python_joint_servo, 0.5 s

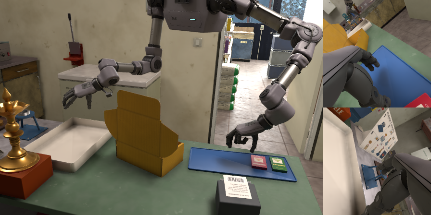R joints 6 -4 94 139 56 -164, 547 -252 146, 12 -47 -87, 95 -22 24, 96, tips 15 -12 123, 26 105 124, 5 106 125, -16 106 122, -40 102 103. L joints -42 63 97 116 -41 -99, 197 444 80, 4 -8 -100, -43 90 -9, 72, tips 15 -3 124, 24 -90 125, 5 -91 125, -11 -40 66, -27 -37 59. Torso joints 688. Base. Camera 1124 887 607, -67 -66 -35, -71 71 3
right.servo_j([0.099, -0.066, 1.644, 2.421, 0.976, -2.870])
right.gripper.move(0.096)
right.move_thumb(0.015, -0.012, 0.123)
right.move_index(0.026, 0.105, 0.124)
right.move_middle(0.005, 0.106, 0.125)
right.move_ring(-0.016, 0.106, 0.122)
right.move_little(-0.040, 0.102, 0.103)
left.servo_j([-0.740, 1.093, 1.691, 2.019, -0.719, -1.726])
left.gripper.move(0.072)
left.move_thumb(0.015, -0.003, 0.124)
left.move_index(0.024, -0.090, 0.125)
left.move_middle(0.005, -0.091, 0.125)
left.move_ring(-0.011, -0.040, 0.066)
left.move_little(-0.027, -0.037, 0.059)
torso.move(0.688)
base.move(0.000, 0.000, 0.000)

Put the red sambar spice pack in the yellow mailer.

right.servo_j([0.099, -0.066, 1.644, 2.419, 0.975, -2.869])
left.servo_j([-0.895, 1.201, 1.627, 2.260, -0.590, -1.895])
left.gripper.move(0.073)
left.move_index(0.025, -0.091, 0.125)
